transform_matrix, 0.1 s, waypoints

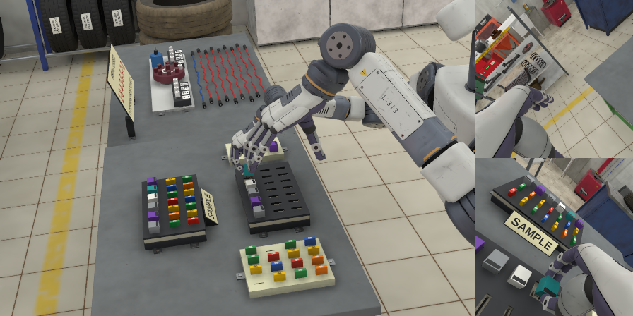R 572 -411 940, 0 0 -100, 99 11 0, 23, tips 16 27 124, 24 65 125, 7 64 126, -10 43 56, -22 42 51. L 501 304 1366, 0 0 -100, -100 0 0, 96, tips 15 12 123, 21 -106 124, 4 -106 125, -13 -107 122, -28 -104 102. Base. Camera 563 1287 1922, 2 -87 -49, -100 2 -8
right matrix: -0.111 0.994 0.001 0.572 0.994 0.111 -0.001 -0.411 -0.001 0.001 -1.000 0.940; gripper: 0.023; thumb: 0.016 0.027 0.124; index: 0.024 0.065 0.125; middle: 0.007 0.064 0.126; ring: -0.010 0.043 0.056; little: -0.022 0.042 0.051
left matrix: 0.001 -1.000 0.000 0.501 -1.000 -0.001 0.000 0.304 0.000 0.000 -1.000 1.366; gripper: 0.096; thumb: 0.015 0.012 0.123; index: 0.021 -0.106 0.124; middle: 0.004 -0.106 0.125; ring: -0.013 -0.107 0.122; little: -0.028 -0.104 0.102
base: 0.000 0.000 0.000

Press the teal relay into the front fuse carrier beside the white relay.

right matrix: -0.101 0.995 0.011 0.572 0.995 0.101 -0.003 -0.411 -0.004 0.010 -1.000 0.928; gripper: 0.009; thumb: 0.017 0.046 0.118; index: 0.023 0.056 0.122; middle: 0.006 0.053 0.121; little: -0.021 0.041 0.052
left matrix: 0.001 -1.000 0.000 0.501 -1.000 -0.001 0.000 0.303 0.000 0.000 -1.000 1.366
base: 0.000 0.001 0.000
